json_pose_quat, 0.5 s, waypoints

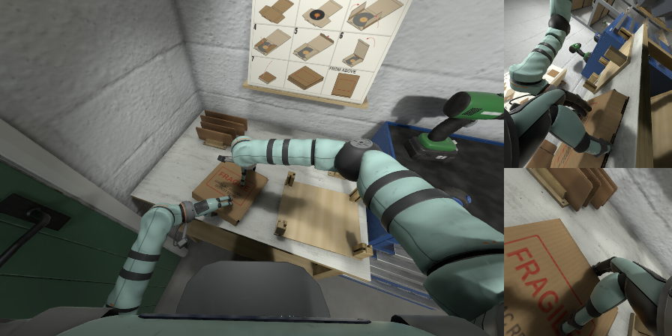R 490 28 28, -27 10 -96, 90 -33 -29, 81, tips 13 -11 103, 18 91 103, 3 89 106. L 351 109 33, 34 -37 -86, -35 80 -48, 57, tips 16 -1 104, 18 -70 105, 4 -71 105. Base. Head 1 49. Camera 108 2 593, 60 1 -80, 2 -100 0
{"right": {"position": [0.490, 0.028, 0.028], "rotation": [0.119, -0.810, -0.568, 0.086], "gripper": 0.081, "thumb": [0.013, -0.011, 0.103], "index": [0.018, 0.091, 0.103], "middle": [0.003, 0.089, 0.106]}, "left": {"position": [0.351, 0.109, 0.033], "rotation": [0.128, -0.220, 0.940, -0.226], "gripper": 0.057, "thumb": [0.016, -0.001, 0.104], "index": [0.018, -0.070, 0.105], "middle": [0.004, -0.071, 0.105]}, "base": [0.000, 0.000, 0.000], "head": [0.018, 0.849]}

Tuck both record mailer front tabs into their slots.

{"right": {"position": [0.486, 0.030, 0.026], "rotation": [0.120, -0.811, -0.567, 0.083], "gripper": 0.076, "thumb": [0.013, -0.010, 0.104], "index": [0.019, 0.085, 0.105], "middle": [0.002, 0.089, 0.105]}, "left": {"position": [0.363, 0.104, 0.037], "rotation": [0.130, -0.217, 0.939, -0.231], "gripper": 0.045, "thumb": [0.010, -0.013, 0.104]}, "head": [0.024, 0.845]}
